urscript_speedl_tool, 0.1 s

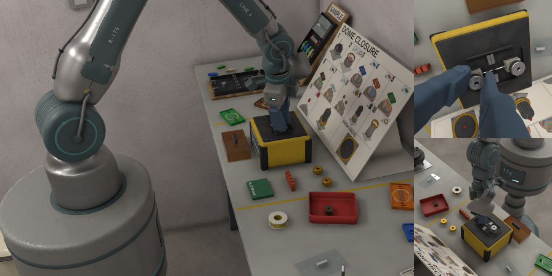R 133 688 1143, 8 98 18, 39 -20 90, 18. Camera 806, -6 53 84, 99 10 0

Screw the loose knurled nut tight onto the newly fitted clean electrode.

speedl(in_tool([-0.010, 0.001, 0.001, 0.05, -0.36, 1.60]), a=5)
rq_move(254)
